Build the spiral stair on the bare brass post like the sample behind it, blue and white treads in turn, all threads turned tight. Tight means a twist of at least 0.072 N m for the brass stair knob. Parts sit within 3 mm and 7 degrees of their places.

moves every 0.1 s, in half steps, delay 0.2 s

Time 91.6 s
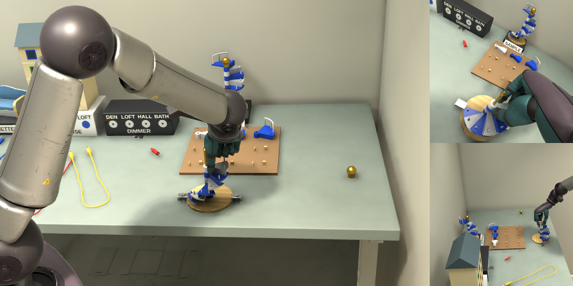C530 R485665510478597505513498599000t515536625i516558626m507544574r490541566l479539560e448561430

Rt501509497m500500497r500500497
Rm500500497r500500497l501501497
Rt500506499i501495499m500500497
Rt500505499i500496499m500500497r500500497
Rm500500497r500501498l500501499
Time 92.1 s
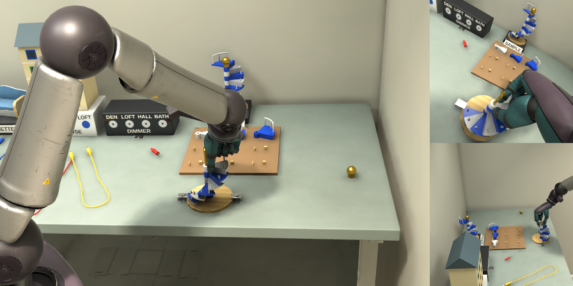C530 R485665510478597505513498599000t515537624i516557625m507544569r490540561l479540555e448561430

R500492498i501496499
R500484498m500499500
R500476498
R500474498
R500482498
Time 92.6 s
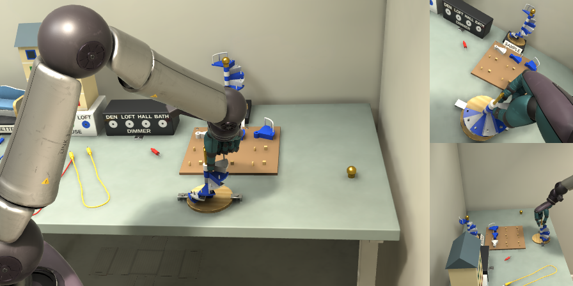C530 R485663510478597505513498599000t515537624i516557626m507544567r490541560l479541554e447561429

R500490498
R499496496500512500500e484494504
R499498494500524500500
R499498494500534500500
R499498494500534498500
